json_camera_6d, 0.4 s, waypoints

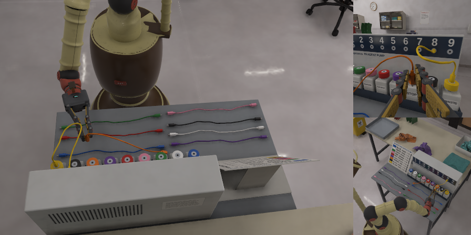R -327 57 1161, 38 81 -45, -91 24 -34, 14. Base. Camera 1904, 8 -56 -82
{"arm": {"position": [-0.327, 0.057, 1.161], "rotation": [0.166, -0.534, -0.829, -0.910, 0.241, -0.337], "gripper": 0.014}, "base": [0.000, 0.000, 0.000]}

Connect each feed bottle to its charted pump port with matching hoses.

{"arm": {"position": [-0.305, 0.122, 1.120], "rotation": [0.103, -0.568, -0.817, -0.934, 0.228, -0.276], "gripper": 0.000}, "base": [0.000, 0.000, 0.000]}
